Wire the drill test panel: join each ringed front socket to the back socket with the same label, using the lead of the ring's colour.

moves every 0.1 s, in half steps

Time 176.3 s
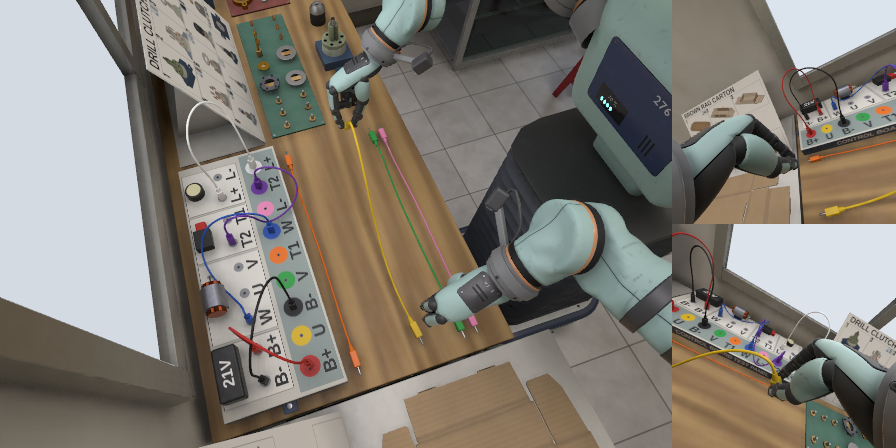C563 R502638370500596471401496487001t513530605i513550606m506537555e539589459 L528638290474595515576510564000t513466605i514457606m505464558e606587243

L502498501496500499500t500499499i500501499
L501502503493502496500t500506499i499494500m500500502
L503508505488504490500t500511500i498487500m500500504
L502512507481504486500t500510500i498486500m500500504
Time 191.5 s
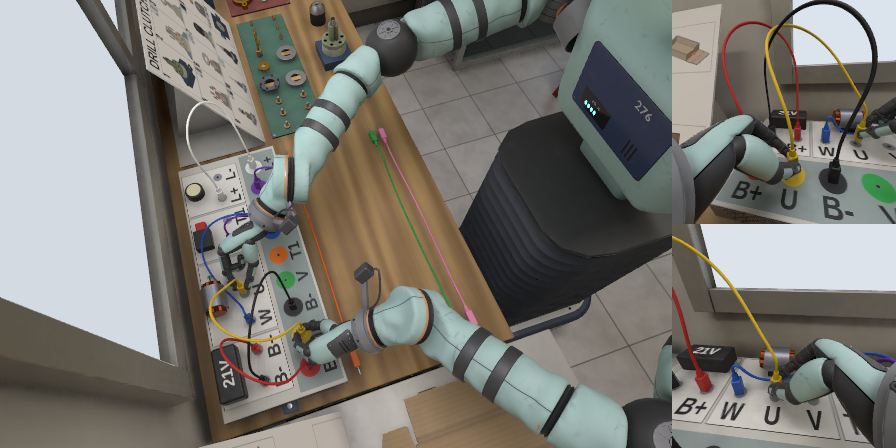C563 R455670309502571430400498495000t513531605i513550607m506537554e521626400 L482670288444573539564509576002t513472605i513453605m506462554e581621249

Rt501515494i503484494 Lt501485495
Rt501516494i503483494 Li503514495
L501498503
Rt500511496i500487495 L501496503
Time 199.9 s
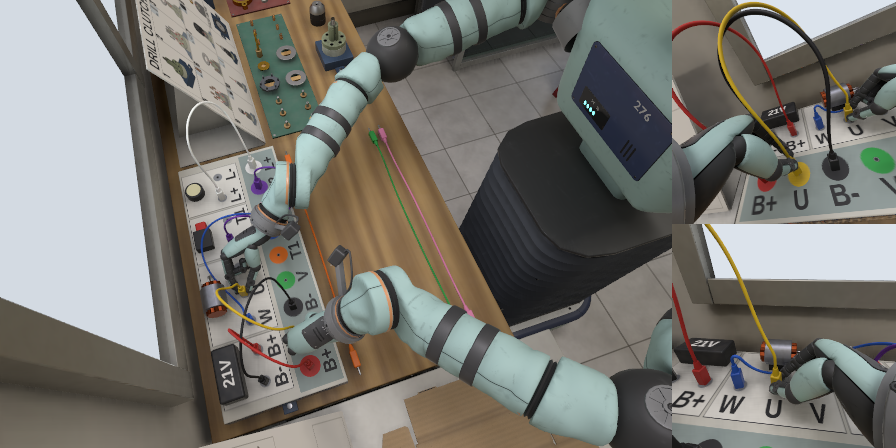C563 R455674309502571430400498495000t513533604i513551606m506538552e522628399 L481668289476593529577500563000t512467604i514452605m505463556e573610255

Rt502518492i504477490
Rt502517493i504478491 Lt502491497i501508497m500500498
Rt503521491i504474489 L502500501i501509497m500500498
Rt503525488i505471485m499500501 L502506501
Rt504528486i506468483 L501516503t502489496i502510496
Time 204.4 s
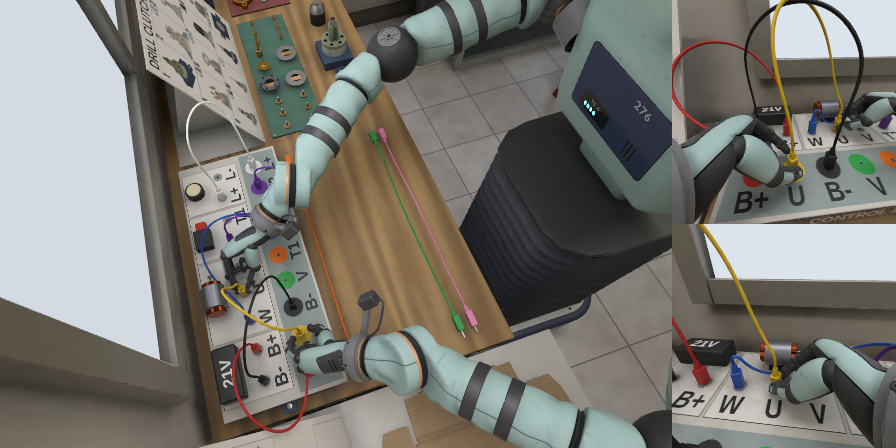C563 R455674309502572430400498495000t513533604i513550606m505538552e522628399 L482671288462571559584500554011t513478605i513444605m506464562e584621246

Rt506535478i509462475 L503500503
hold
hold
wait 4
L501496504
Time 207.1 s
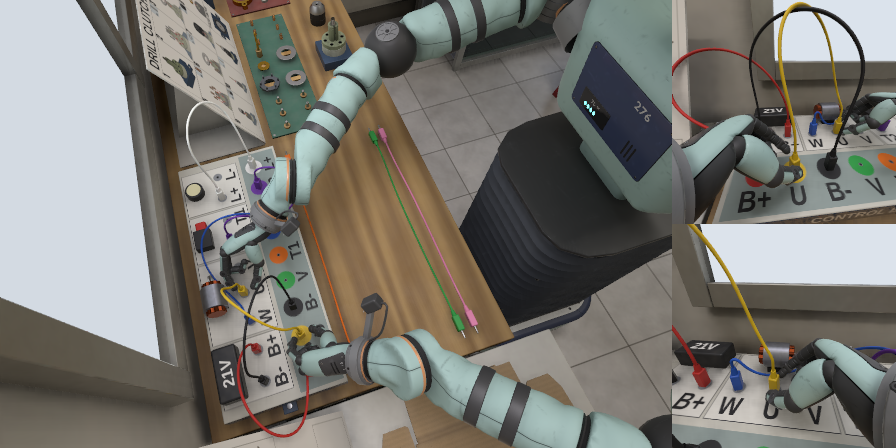C563 R455671310502572430400498495011t512523604i513556605m505536561e521626401 L483669286462571559584500554011t513478605i513444605m506464562e586619245

R514442528512498502500m500501501 L525442489489502494500
R529430522524496503500m500501501 L530430503478504489500
R536428518530494505500 L534428511471504487500
R537436516532494506500 L538436514467504483500
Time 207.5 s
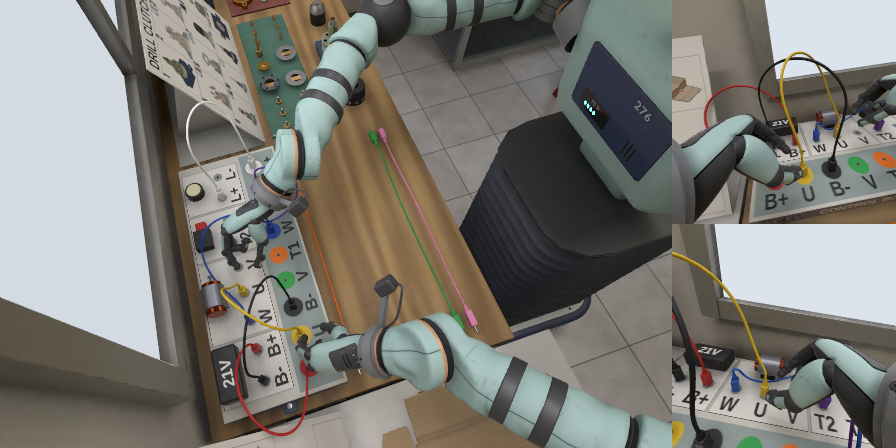C563 R460658315501581442400496492011t512523604i513556605m505537562e518615408 L489656285468581549585503552011t513478605i513444605m506464562e589605243

R536450520532496506500 L541454517467504483500
R535466528530496505500 L543472518467506483500
R538484539528496505500e499462516 L545490518467506483500
R542498553528496505500 L547502517469504484500
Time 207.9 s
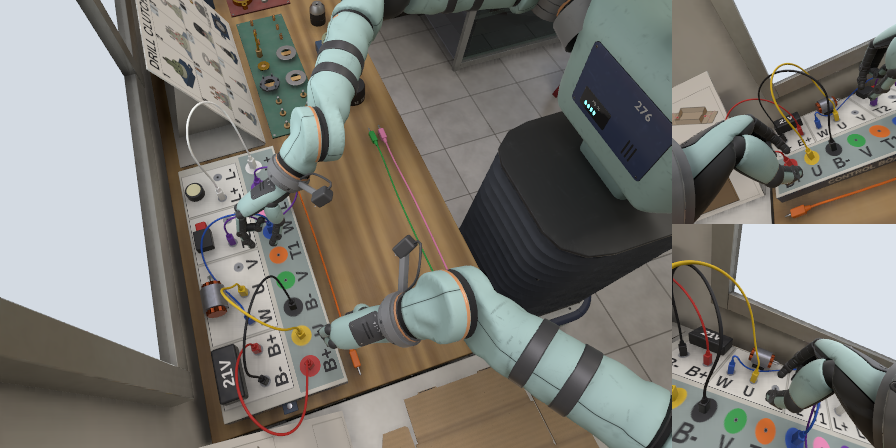C563 R468651322498592462401493488011t512523604i513556605m505537562e518605412 L499650288480594528588505548011t513478605i513444605m506464562e589596244

R547506565532496504500 L548508515471504485500
R553510571534496505500 L546512515473504487500e488482513
R556514574536494505500 L543512516475504488500e485484514
R556514576536494505500 L544512514473502487500e479486519
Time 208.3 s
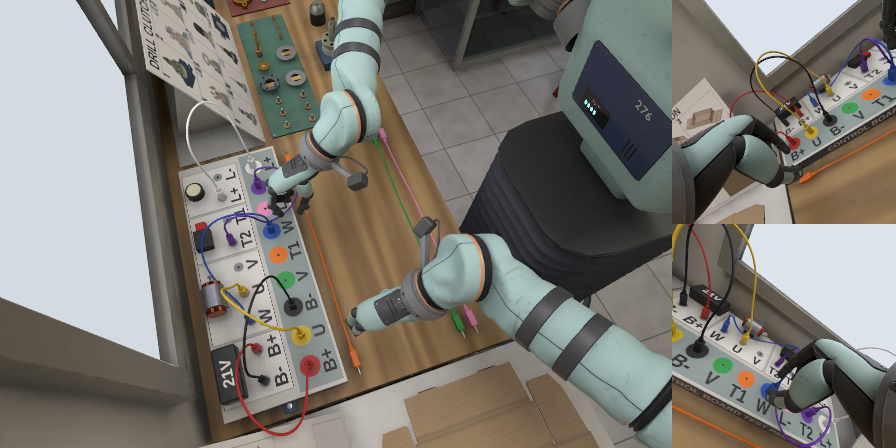C563 R478654338494599486402492483011t512523604i513556605m505537562e518598421 L509653290490599508589506545011t513478605i513444605m506464562e587591246

R556516576536496505500 L544514512473502487500e479486519
R556516576536496505500 L544514514475504486500
R557518577537496503500 L542514513475504486500
R556516576539496504500 L542514513475504488500
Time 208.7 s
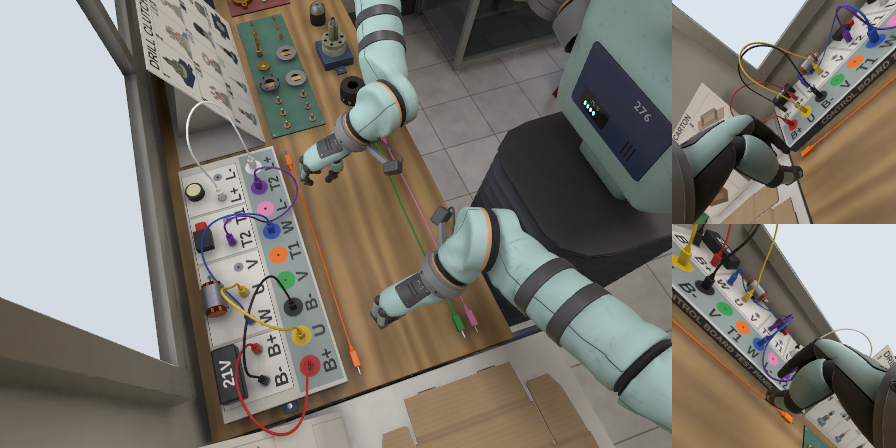C563 R490658356490599512403492477011t512523604i513556605m505537562e520593428 L519657292499599488591505541011t513478605i513444605m506464562e583588250

R554516574536496505500 L546514515473502487500
R550514566532496504500 L548516515473502485500
R544514560530496503500 L550520516471504485500
R542516553528496505500 L552524514469504484500
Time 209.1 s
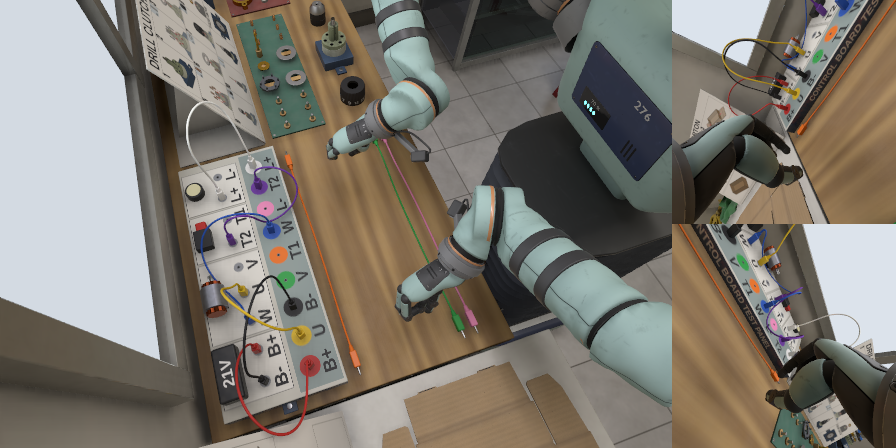C563 R500662371484592535404494472011t512523604i513556605m505537562e521589430 L529661294509594467593505538011t513478605i513444605m506464562e576586258

R539520550526498504500 L554530515467504483500
R538524552524498503500 L554534515467504483500
R538528552524498503500 L550536514471504487500
R540532553526498504500 L543532511476502488500
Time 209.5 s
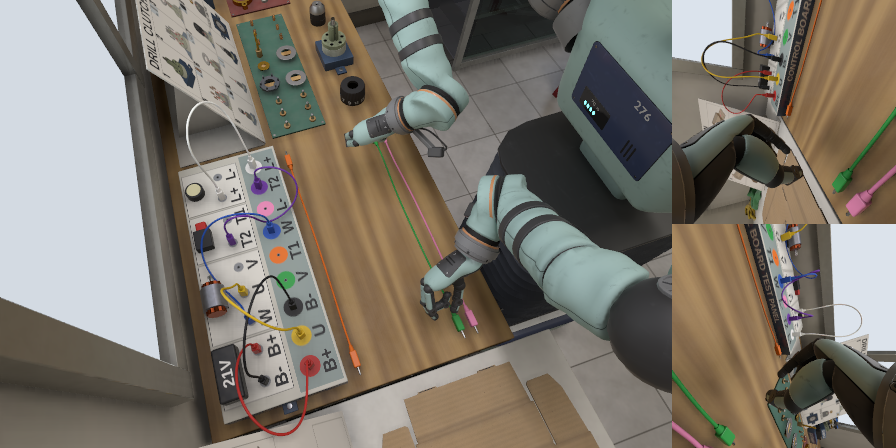C563 R508667384480584551405496469011t512523604i513556605m505537562e521589428 L541669297517582445594503534011t513478605i513444605m506464562e566585272

R541532551526496504500 L535528509480502490500
R537530548524498503500 L529524507482502492500
R530526539518498502500 L525518508485502493500
R523516528512498502500 L517512505491500495500
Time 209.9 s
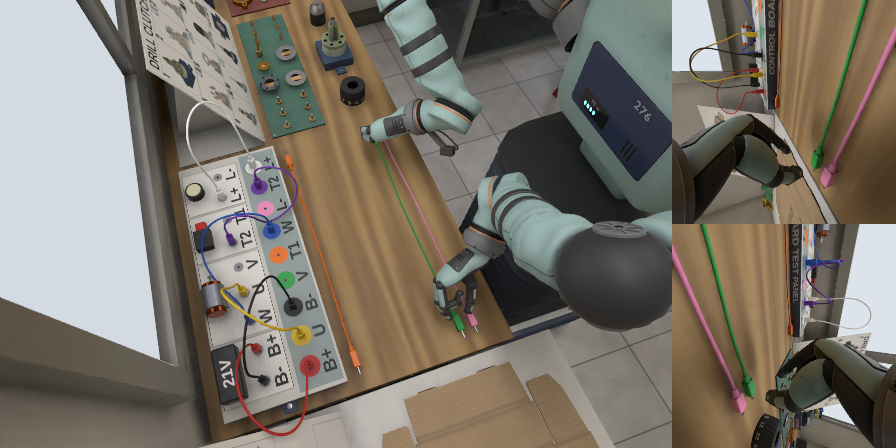C563 R516674394476573564406499466011t512523604i513556605m505537562e519592422 L547674298521572434595501532011t513478605i513444605m506464562e559588284

R514508517508500502500 L510506503497500497500
hold
L504498499
hold
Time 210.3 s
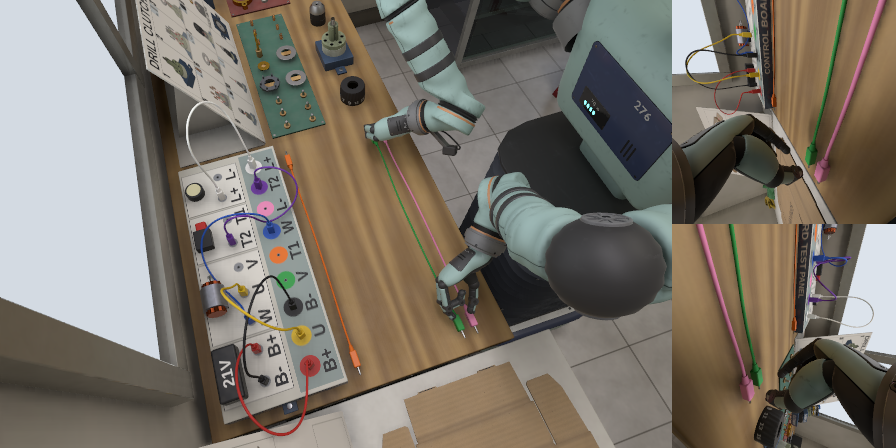C563 R517675397476571566406499466011t512523604i513556605m505537562e519593420 L549676298522571433595500532011t513478605i513444605m506464562e559588285

hold
hold
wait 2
R503498497 L501498498
R501498496
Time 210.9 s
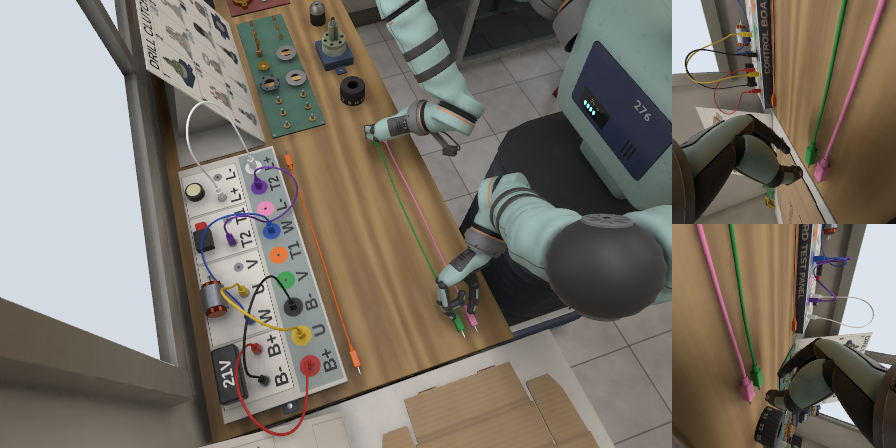C563 R517676396476571566406499466011t512523604i513556605m505537562e519593420 L549676298522571433595500532011t513478605i513444605m506464562e559588285

hold
hold
hold
R500504500 L500502500
R498510499500502500500 L499510497
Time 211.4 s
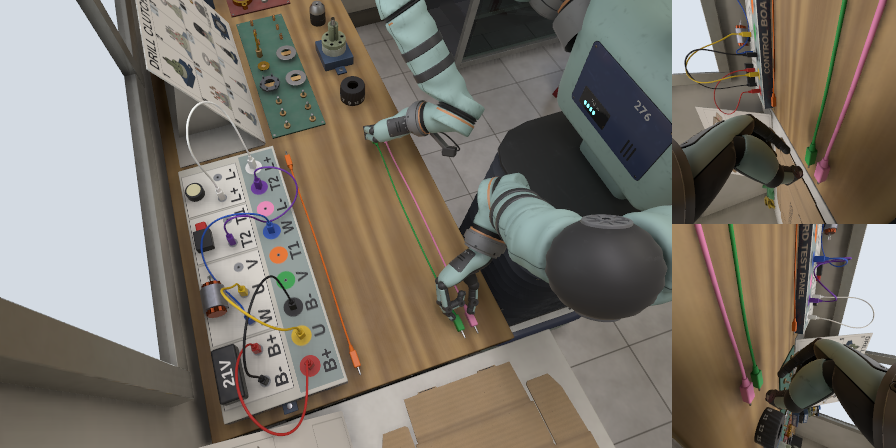C563 R517676396476571566406499466011t512523604i513556605m505537562e519593420 L548676298522571433595500532011t513478605i513444605m506464562e559589285

R497520497 L499520497
R497528497 L498528499500498500500
R498524499 L500526500e494532498
R502516501 L502518501e497526495
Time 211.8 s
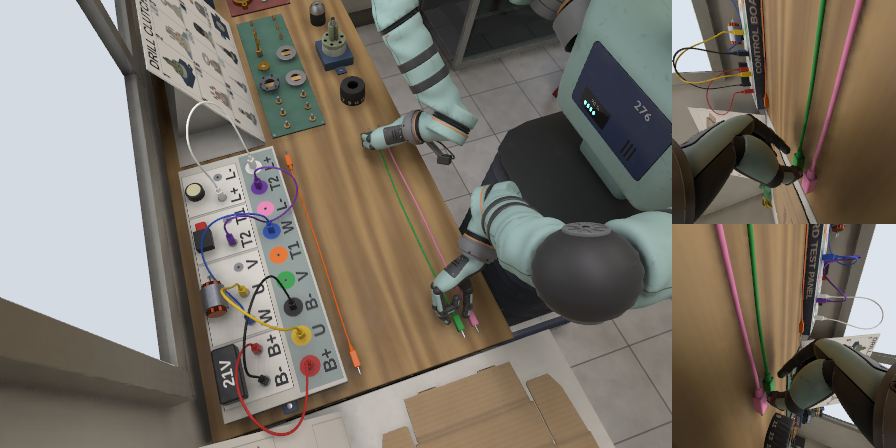C563 R516681396476571567406500467011t508523604i513556605m505537562e518598418 L548682298523571433594500533011t512477605i513444605m506464562e557594285

R504512501500500500500t505500501 L502510501e499520497
R502506501 L502504501
R502500501
Lt501500500
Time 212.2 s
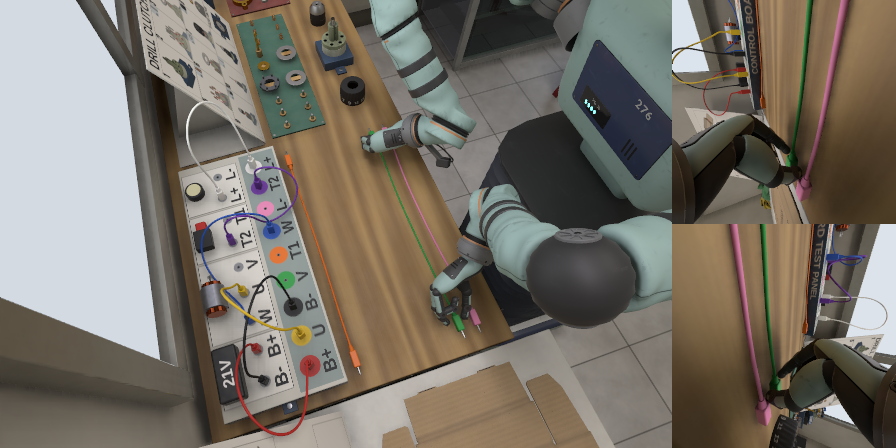C563 R516683396477571567406500467011t512523605i513556605m505537562e518600418 L548684298523571433595500533011t512477605i513444605m506464562e557596285

hold
hold
Rt502500500i500499500
Lt502500500
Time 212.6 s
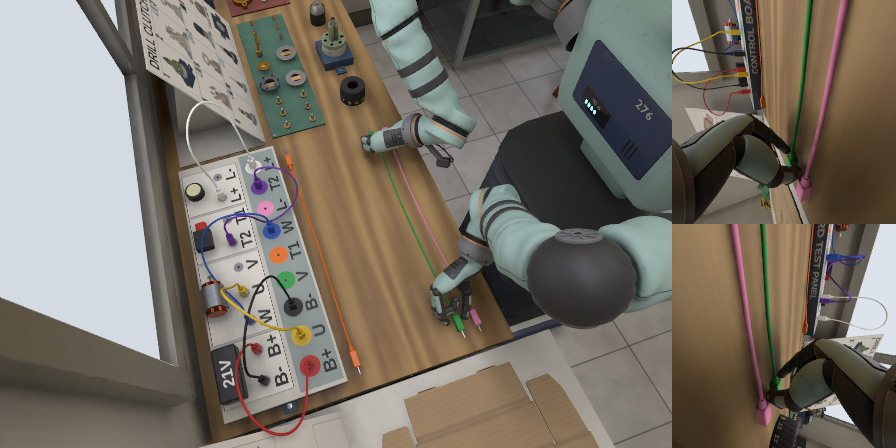C563 R516683396476571567406500467011t512523605i513556605m505537562e518600418 L548684298523571433595500533010t512477605i513444605m506464562e557596285

hold
Rt501503500i500497500 Lt501497500i500502500
Rt501505500i501495500 Lt501495500i500504500
Ri501494500 Li500504500
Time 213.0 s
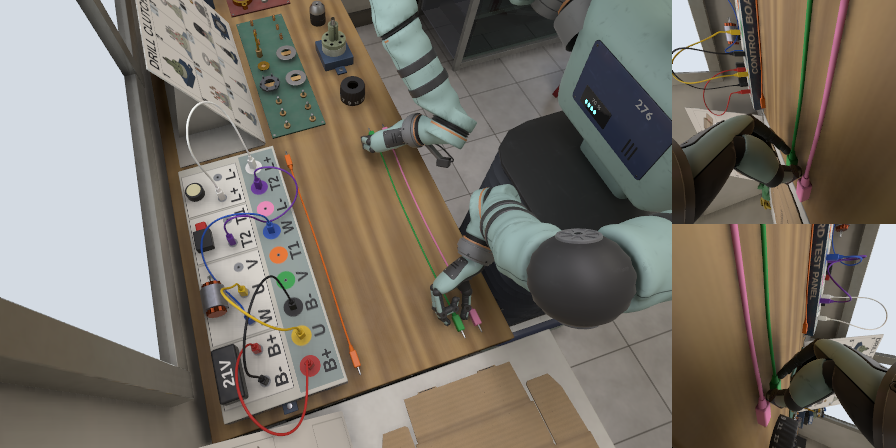C563 R516683396476571567406500467009t512524605i513555606m505537562e518600418 L548683298523571433595500533008t512476605i513445605m506464562e557596285

Rt501506500i501494500 Lt501494500i501505500
Rt501505500i501493500 Lt501495500i501505500
Rt500505500i501492500 Lt501494500i501505500
Rt500506500i501491499 Lt500494500i500506500
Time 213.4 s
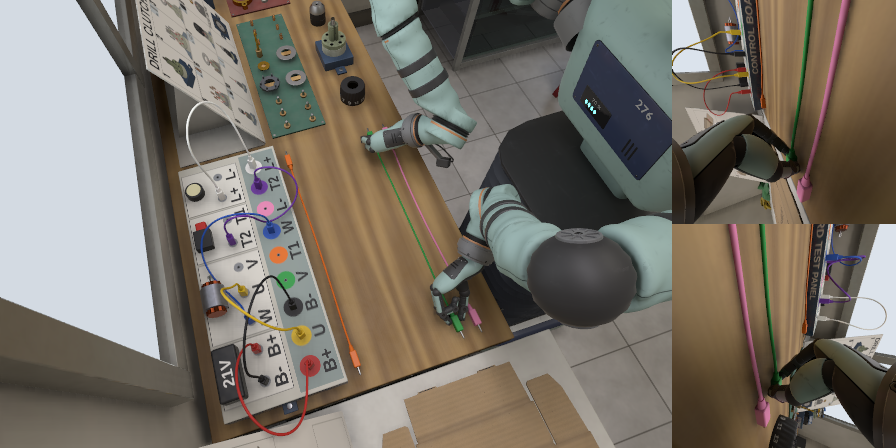C563 R516683396476571567406499467002t512529605i513551607m505537562e518599418 L548683298523571433595500533002t512471605i513448606m506464562e557596285

Rt500504498i501492497 Lt501496498i501505498
Rt501509496i502487495m500500498 Lt501491496i502510496m500500498
Rt502514494i503483493m500500497 Lt502486494i503514494m500500497
hold
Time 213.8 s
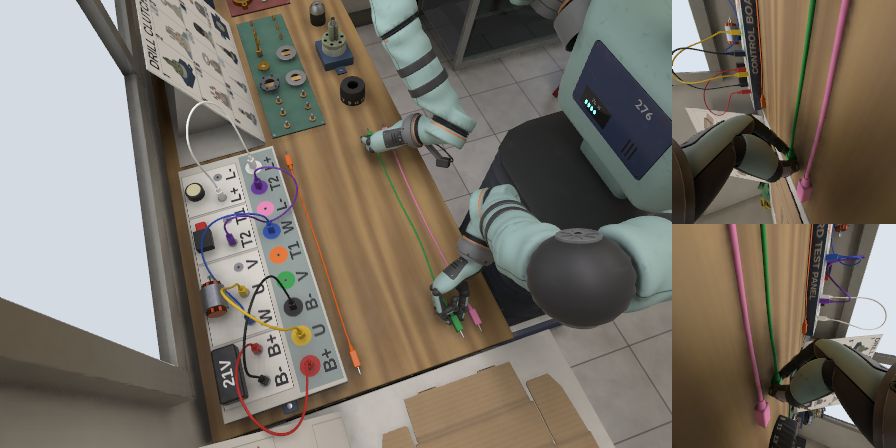C563 R516683396476571567406499467000t512530604i513550606m505537561e518599418 L547683298523571433595500533000t513469604i513449605m506464561e557596285

Rt502514495m500500497 Lm500500497
Lt501488496i502514495m500500497
R506500502m500500497 L504500501
Lm500500497
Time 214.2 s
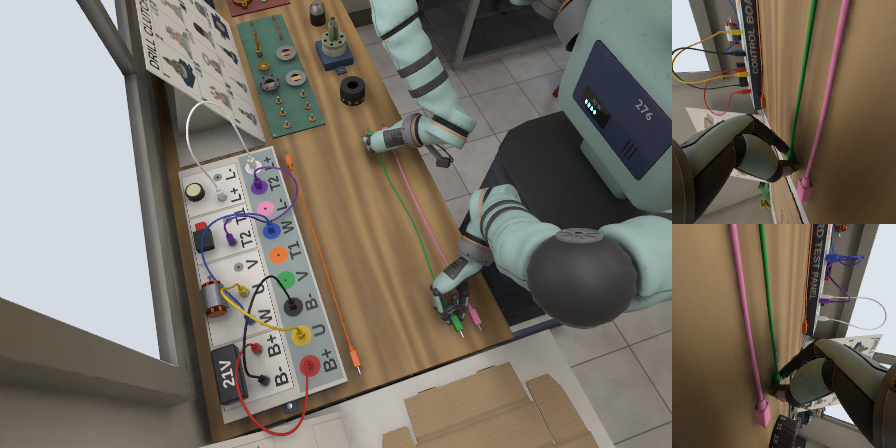C563 R516683396476571567406499467000t512531604i513550606m505537558e518600418 L548683298523571433595501533000t512469604i513449605m506464557e557596285

R506498502 L506496502
R506492502496500499500i503483493m500500498 L504490499504500501500
R498474499487502496500 L497474497512498508500t502490497i502512496m500500498
R489458496475504494500t502511496i503486495m500500498 L489458494521496513500t501494498i501508497
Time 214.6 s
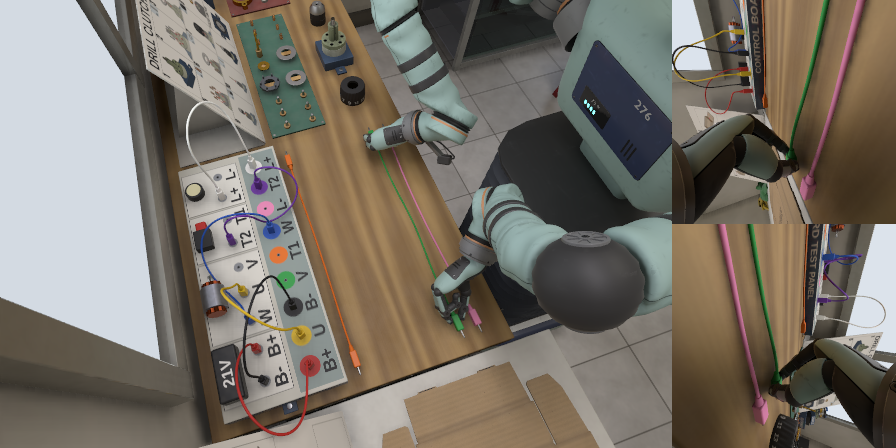C563 R516681396478574563405499468000t513530604i513549606m505537555e518597421 L547681297521574436594501533000t512469604i514450605m506463555e558594283

R482456492468506494500t501508498i501490497m500500498 L482456492527494515500t501495498i500506498m500499499
R476460488466506494500t501506499i501492498 L476462490531494516500
R471462485466504494500t501507498 L473464487531494516500
R470460482466504495500m500500501 L469460486531494516500
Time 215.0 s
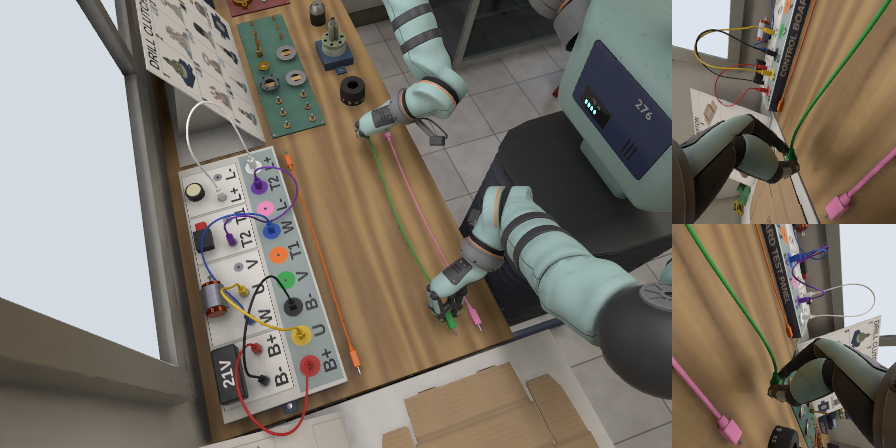C563 R510673392484589544404497472001t513529605i513549606m505537553e522592439 L542673296514588456592504538001t512470604i513450605m506463554e568588267

R466456481466504495500t501509497 L464456487530494518500
R465452478466504494500 L462452488530494518500
R462448475466504494500t501508498 L459450489530496518500
R460446473466504494500 L457448491530496518500
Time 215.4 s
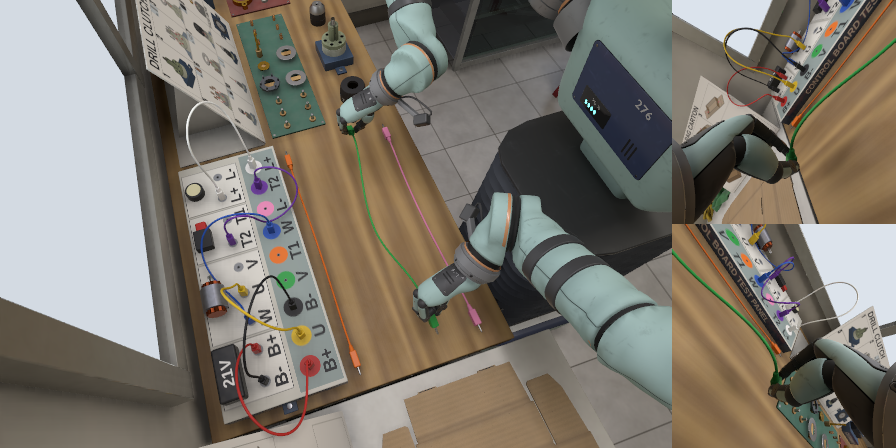C563 R502663387490598520403495476001t513530605i513550606m505537555e528589451 L532663294503597478590507543001t512470604i513450605m506463554e580586254

R461446471466506495500i501491497 L454444492528494517500t501493498i501507498m500500501
R460444468466506495500 L454440494530494518500i501506498
R459436464468504494500t502510497i502489497m500500499 L454434500531494516500
R461430458468504494500t502512496i502489496 L454426506531494516500t501492498i501507498
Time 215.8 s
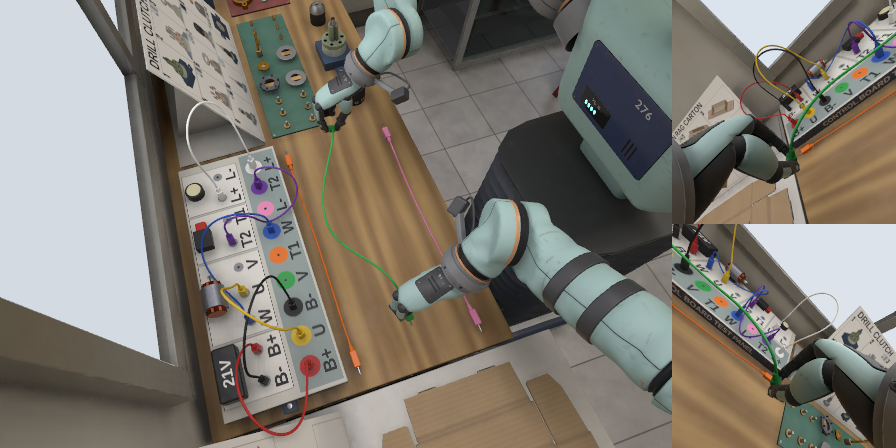C563 R493651378495600495402494482001t513529605i513549606m505537554e531586456 L521650294492600501587507549001t512470604i513450605m506463555e588584248

R461426452468504494500t501513495i502487495m500501499 L457426511527496515500t501493498
R462424448470504495500t501514495i502486494m500501499 L462430513523496514500t501492498i501508498m500500499
R462422448471504497500t502515495i503485494e492482472 L464432516521496513500t501491497i501510497
R462422448471504497500 L464432516521496513500t501489497i502511496m500500498
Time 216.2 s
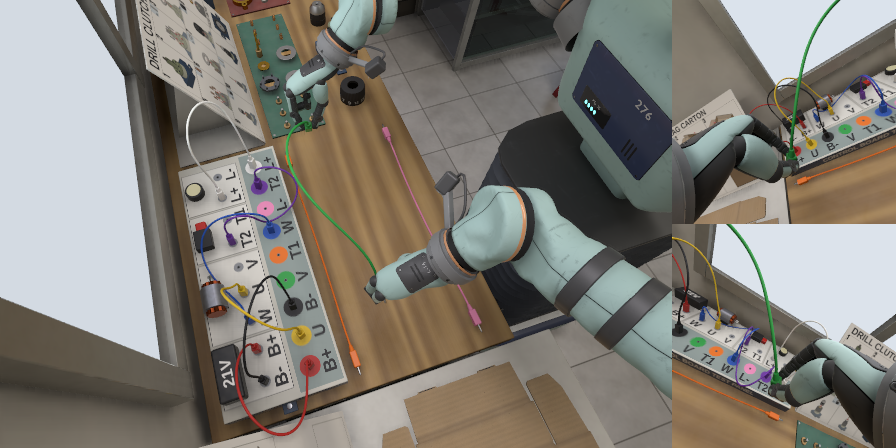C563 R484634366499596472401495486001t513530604i513549606m505538553e531583453 L511635297481596519584506553001t513470604i513450605m506463554e591581248

R461428446472504495500 L457432518525496514500t501488496i502512495
R458434441472504495500t502514495 L447432523526494517500t502487495i503513495
R452448434474504496500 L435444526526494517500t502486495i502513495
R445466428476504497500 L430462530525496514500
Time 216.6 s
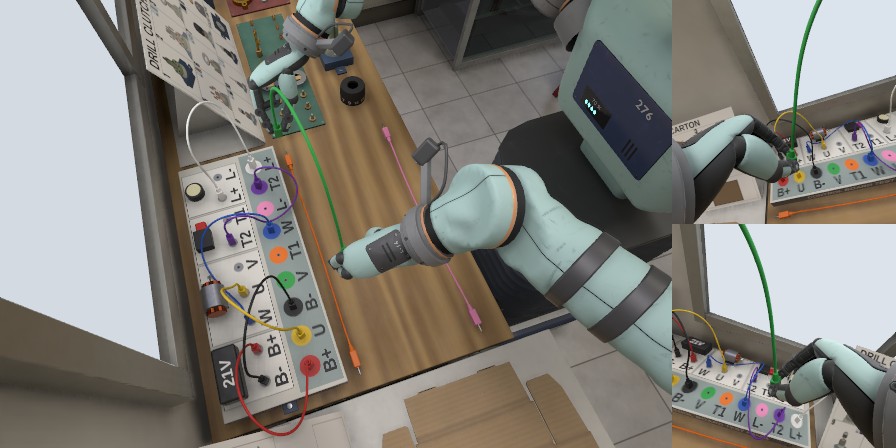C563 R474620352502588453401497490001t513530605i515549606m505538553e527582444 L498621303470588536582504558000t512469604i514450605m506463553e587581250

R443484421480504498500 L432480529521496513500
R444498419482502498500 L442494526515496511500
R444504419481502500500 L454502521512498508500
R445512422483504501500 L460508519510498507500
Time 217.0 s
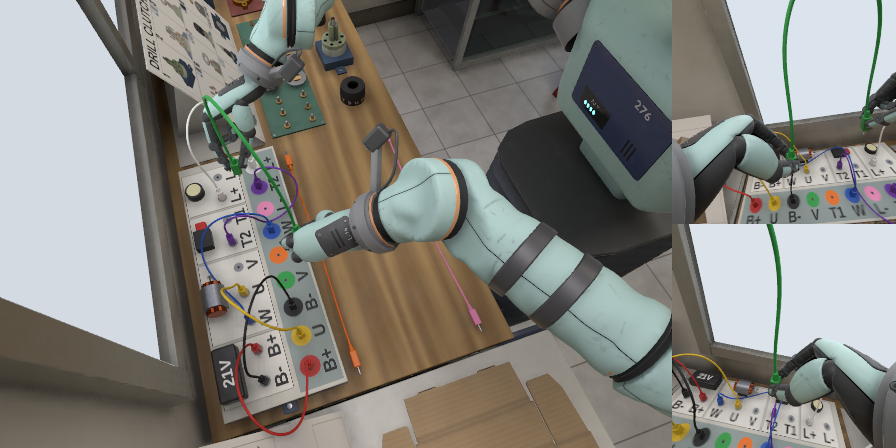C563 R460618334504581441400499492001t513530605i515549606m505538553e521587426 L484618309463580547580502560000t512470604i513450605m506463553e578584256

R453532430484504499500 L456530520512498508500
R463556446485504500500 L451554522514498509500
R477578467490502499500e493552456 L465576516510498507500e469554518
R493592489494502500500 L487588508507498504500e484554503
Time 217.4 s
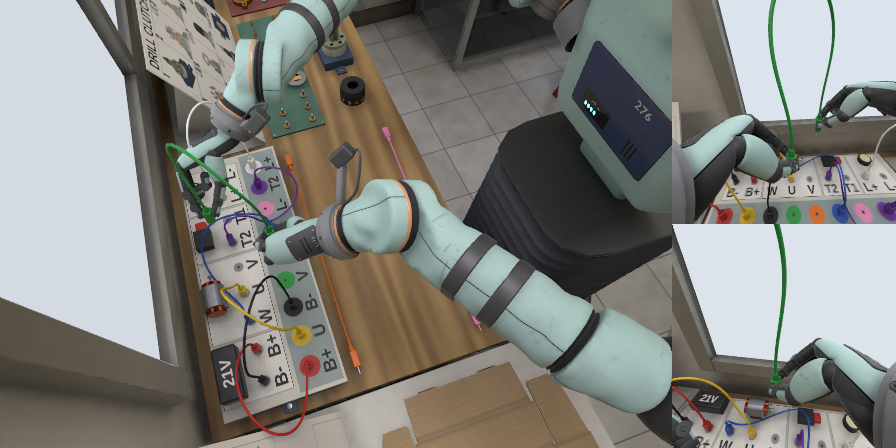C563 R451630321504574433400500494001t513530605i515549606m505538553e518598412 L474630313459574553579501561000t512470604i513450605m506463553e572593260

R502592501496502501500t503512496i501487495 L499592502505498504500t502489496i502511496e487560500
R506590502496500501500t503508497i500491497 L504590501503498503500t501493498i501507498
R506590502496500501500t503507498i500492498 L504588501503500503500t501494499i501506499m500500501
R504584501496502501500t502508498m500499501 L503584499503500503500
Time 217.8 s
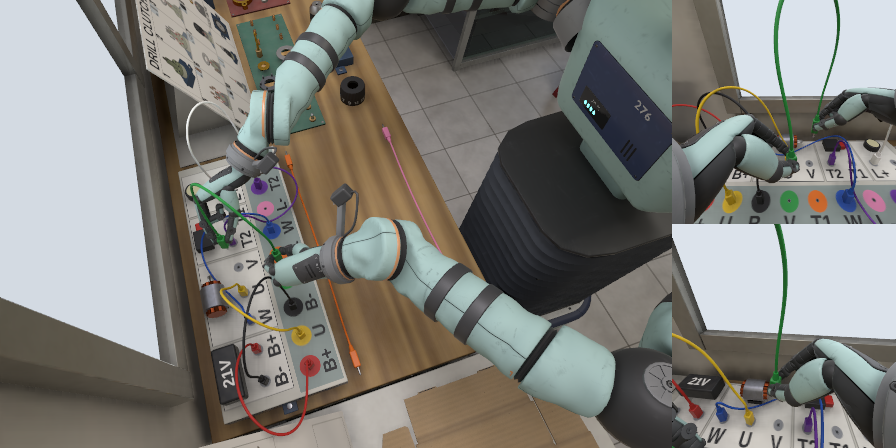C563 R451650321504571430400500494002t514529605i514549606m505538553e518608412 L474650313457571555579500562001t513470604i513450605m506463553e570607259

R504570501t501508498 L503570499
R504552501t500508498 L504552501t501492498i501508498m500500501
R505532504500500500500 L504532501e495520509
R506518502 L504518501
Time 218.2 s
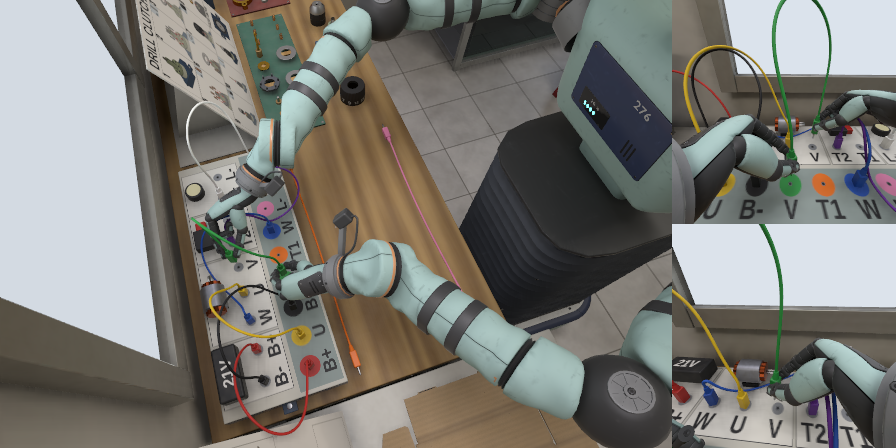C563 R451663321504571429400500495001t514530605i514550606m506537554e518616411 L474663313456571555579500562001t513470605i513450606m506463554e570616260

R506506502 L504506501
hold
hold
hold
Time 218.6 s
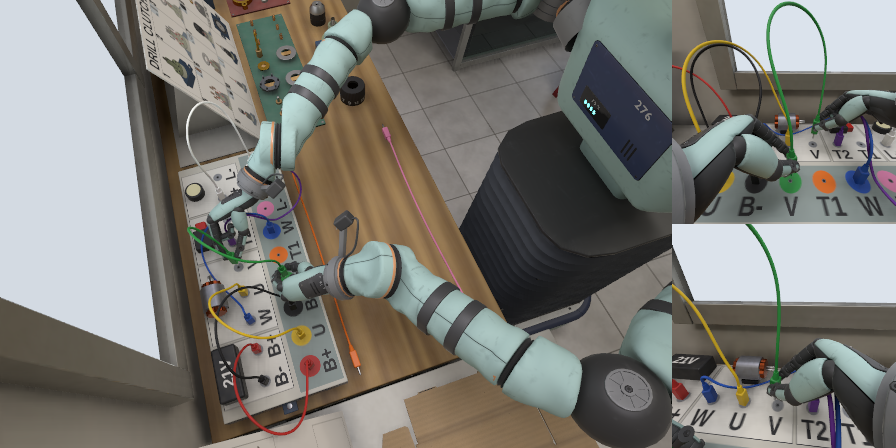C563 R451664321504571429400500495001t514530605i514550606m506537554e518617410 L474664313456571555579501562001t513470605i513450606m506463554e570616260

hold
hold
hold
R507496504
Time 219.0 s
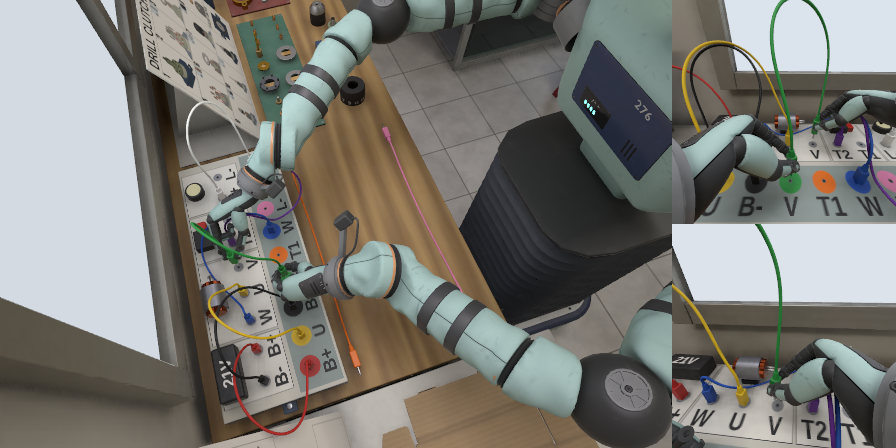C563 R451664321504571429400500495001t514530605i514550606m506537554e518617410 L474664313456571555579501562001t513470605i513450606m506463554e570616260

hold
hold
hold
R506498500501500503500 L502500501
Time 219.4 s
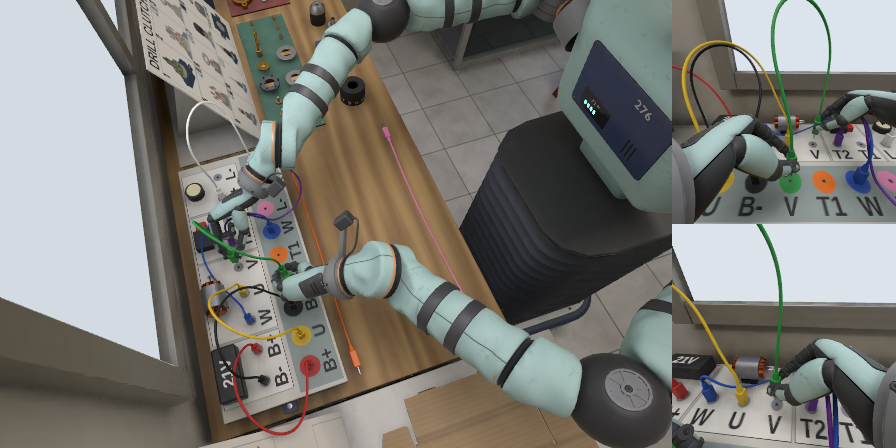C563 R451664321503571429400500495001t514530605i514550606m506537554e518617411 L474664313456571555579501562001t513470605i513450606m506463554e570616260

R506502500503500505500 L502504501497500501500
R506510502505500510500 L501508503496500501500
R506514502507500513500 L499512502496500501500
R506514502504500508500t499508497m500500501 L500514500
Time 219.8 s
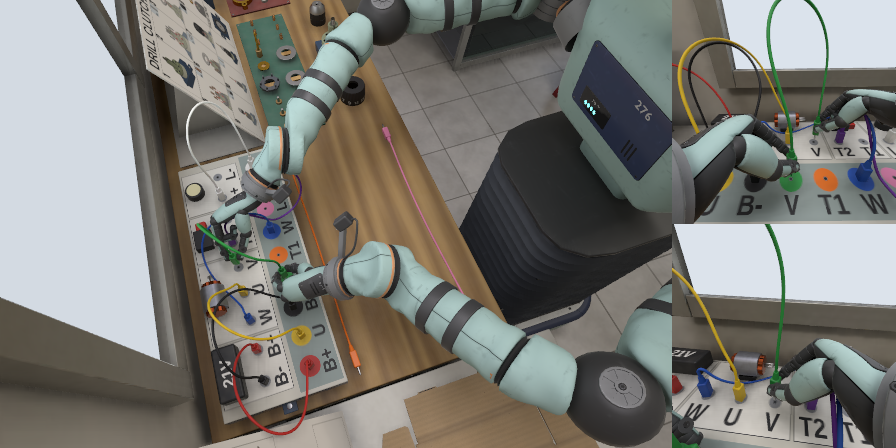C563 R451667321499573432400493495001t514530605i514550606m506537554e518619411 L473667313456572554579502562001t513470605i513450606m506463554e569618261

R506512502t499508498i501490497e501506492 L502512501497500501500
R506510502e501504490 L504510501
R504506501 L504508501
R504506501t500509497i502489496 L502504501
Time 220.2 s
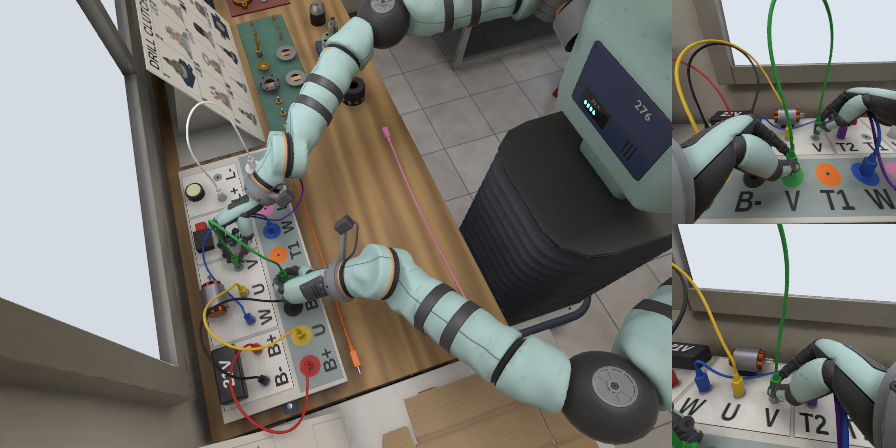C563 R451669321498573432400492494001t513529605i513549606m506537555e519619410 L474670313455572553579504562001t513470605i513450606m506463554e569620261

Rt500510497i502488496m500500499
R504506501t500512496i502487495 L500502500t501491497i502510497
Rt500513496i502486495 Lt501489496i502511496
Rt500515495i502484494m500501499 Lt501488496i502512496m500500499
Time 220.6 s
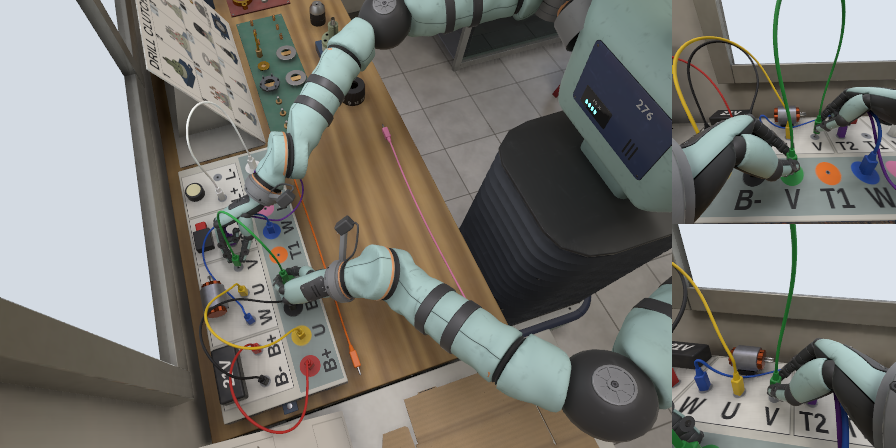C563 R451670322498573432400492494001t514529605i514549606m506537554e519620410 L474670313455572553579504562001t513469605i514450606m506463554e569621261

Rt501516495i503483494 Lt501487495i502514495
Lt501485495i502515495
Rm500500499 Li502515494
Rt501516494
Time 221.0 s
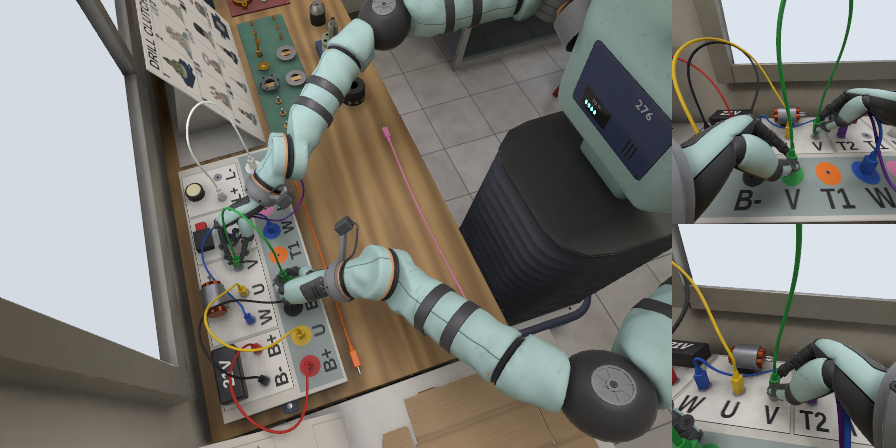C563 R451670322498574432400492494001t514530605i517548607m506538553e519620410 L473670313455572553579504562000t513469605i513450606m506463553e569621261

Lm500499499
hold
hold
hold
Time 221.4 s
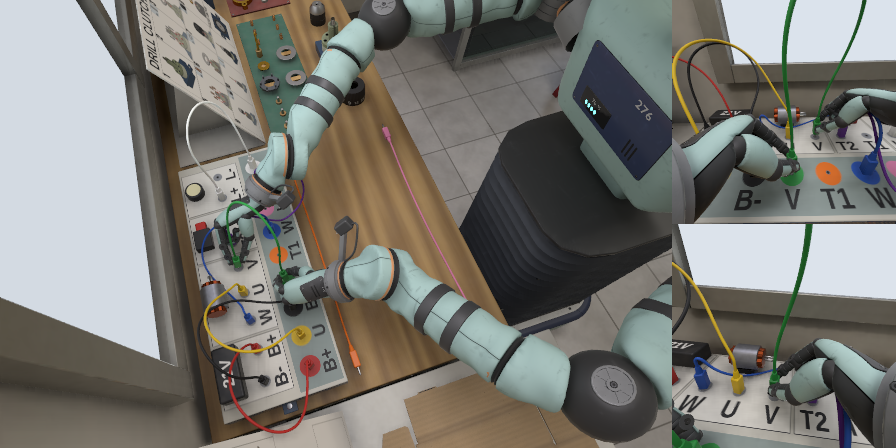C563 R451670322498574432400492494001t513530605i518548607m506538553e519620410 L474670313455572553579504562001t513470605i513451606m506462552e569621261

hold
hold
R502500501t501520493i499479491m500500501 L502500501t502481493i504518493m500501501
R500502500t503530485i501469482 L503502503t504470485i506528485
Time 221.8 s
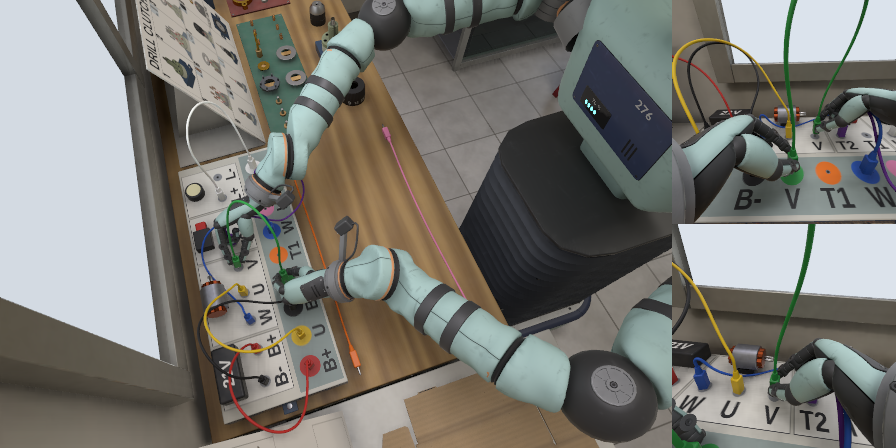C563 R451670322498574432400492494000t513530605i516548607m506538553e519620410 L474670313455572553579503562000t513469605i521451606m506462553e569621261

R503510499t505537478i504462474 L503508503t505463478i504535477
R504520499t505538478i506462474 L499516502i498533478
R503528499t506537478 L499524502i504535477
R503530499502500501500m500500499 L499530502t509465479i506535477m500499499
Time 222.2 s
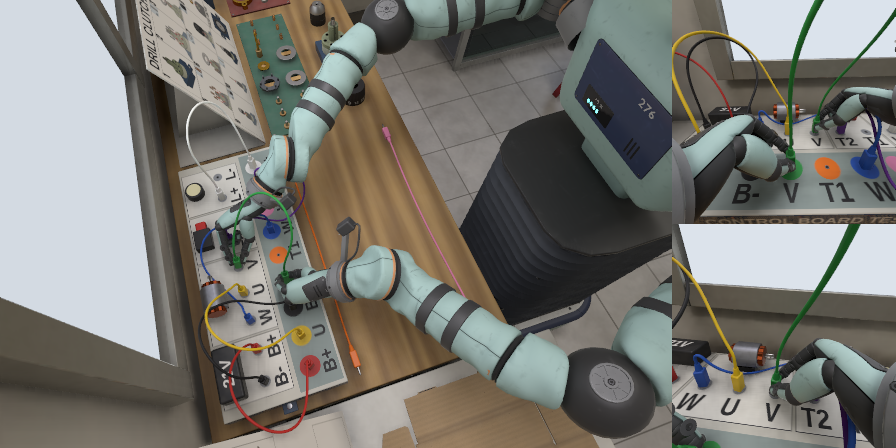C563 R451672321497573432401492495000t512532604i514549607m506538553e519622408 L474673313455572553579504562000t508466603i515450606m506463553e569623262

R503528499
R503512499 L500508500
R504500501 L502500501
R502496501 L503494499
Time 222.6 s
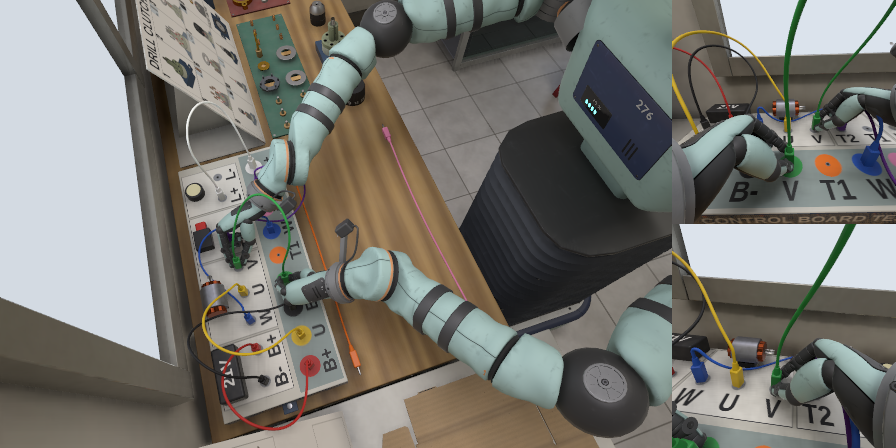C563 R451674321498574433400492494000t510532604i514549606m506538553e519623408 L474674314455572553579504562000t506465603i514450606m506462552e569624262

hold
hold
hold
hold
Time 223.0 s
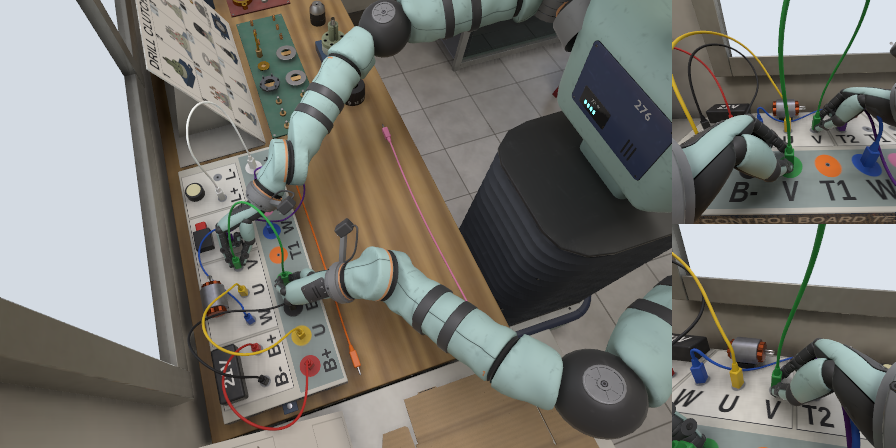C563 R451674321498574433400492494000t510532604i514549606m506538553e519623409 L474674314455572553579503562000t506465603i514450606m506462552e569623262

hold
L503496499
hold
Lt511470483i506534479m500501501
Lt509485493i503520490m500501504
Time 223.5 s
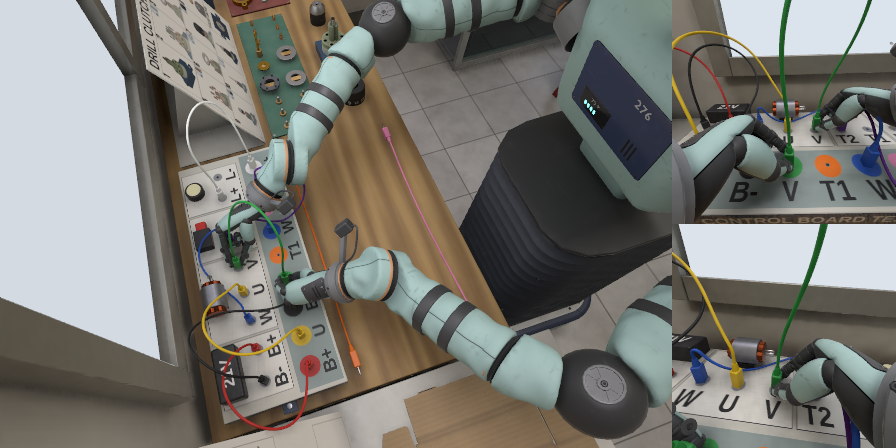C563 R451674321498574433400492494000t510532604i514549606m506538553e519623409 L474674314455572553579503562000t506466603i514450606m506462552e569623262

Lt507504500i499501498m499500506
Lt507511502i499494500m499501508
Lt507512502i500494500m499500507
R504498501 Lt504510501m500500506
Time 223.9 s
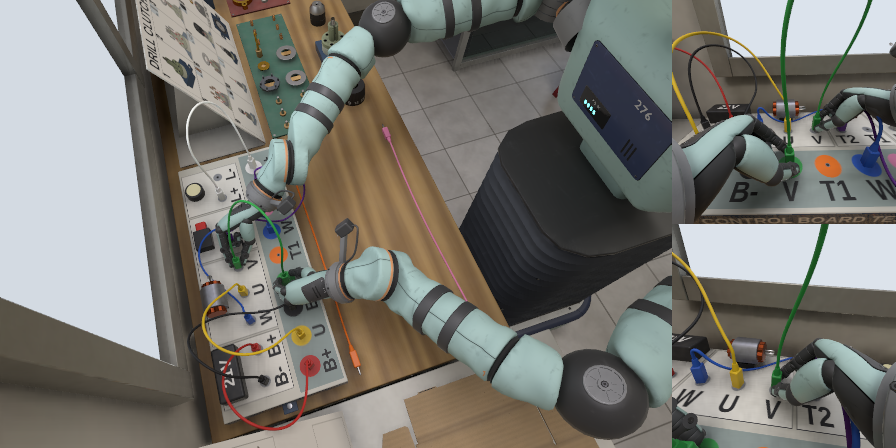C563 R451674321498574433400492494000t510532604i514549606m506538553e519623409 L474674314455572553578504562007t512474604i513445606m505464561e569623262

Lt501504500
Rt507531484i506466480 Lt499500500i499500500m500500503
Rt506524489i505472486m500500499 Li500501500
Rt505523490i504474487 Li500501500m500500501
